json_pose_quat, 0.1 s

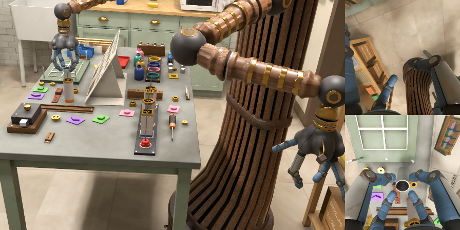R 738 -505 119, 0 0 -100, -41 91 0, 51, tips 0 -35 178, 35 0 179, 0 36 178, -35 0 179. L 208 737 209, 0 0 -100, 99 11 0, 45, tips 0 33 179, 145 0 158, 0 -32 179, -146 0 158. Base. Camera 928 1402 872, -34 -81 -48, -93 35 6
{"right": {"position": [0.738, -0.505, 0.119], "rotation": [0.002, 0.210, -0.978, 0.001], "gripper": 0.051, "thumb": [0.000, -0.035, 0.178], "index": [0.035, 0.000, 0.179], "middle": [0.000, 0.036, 0.178], "ring": [-0.035, 0.000, 0.179]}, "left": {"position": [0.208, 0.737, 0.209], "rotation": [0.002, -0.668, -0.744, 0.000], "gripper": 0.045, "thumb": [0.000, 0.033, 0.179], "index": [0.145, 0.000, 0.158], "middle": [0.000, -0.032, 0.179], "ring": [-0.146, 0.000, 0.158]}, "base": [0.000, 0.000, 0.000]}

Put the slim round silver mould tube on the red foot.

{"right": {"position": [0.739, -0.505, 0.106], "rotation": [0.001, 0.210, -0.978, 0.002], "gripper": 0.040, "thumb": [0.000, -0.032, 0.177], "index": [0.029, 0.000, 0.176], "middle": [0.000, 0.030, 0.176], "ring": [-0.030, 0.000, 0.176]}, "left": {"index": [0.145, 0.000, 0.159]}}
